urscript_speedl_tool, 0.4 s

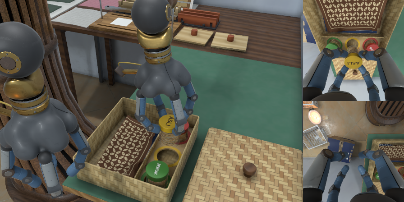R -200 481 391, 0 100 0, 92 0 39, 50, tips 0 -35 179, 35 0 179, 0 35 179, -35 0 179. L 47 493 572, 17 98 -6, -39 12 91, 52, tips 0 35 179, 36 0 178, 0 -36 178, -36 0 178. Base. Camera 648, 0 60 80, 100 0 0

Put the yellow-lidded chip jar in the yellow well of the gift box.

speedl(in_tool([0.001, 0.001, 0.000, 0.00, 0.00, 0.00]), a=5) # right
rq_move(190) # right
set_thumb([0.000, 0.000, 0.000]) # right
set_index([0.000, 0.000, 0.000]) # right
set_middle([0.000, 0.000, 0.000]) # right
set_ring([0.000, 0.000, 0.000]) # right
speedl(in_tool([0.002, 0.002, 0.016, 0.00, 0.00, 0.00]), a=5) # left
rq_move(206) # left
set_thumb([0.000, 0.000, 0.000]) # left
set_index([0.000, 0.000, 0.000]) # left
set_middle([0.000, 0.000, 0.000]) # left
set_ring([0.000, 0.000, 0.000]) # left
set_base([0.000, 0.000, 0.000])
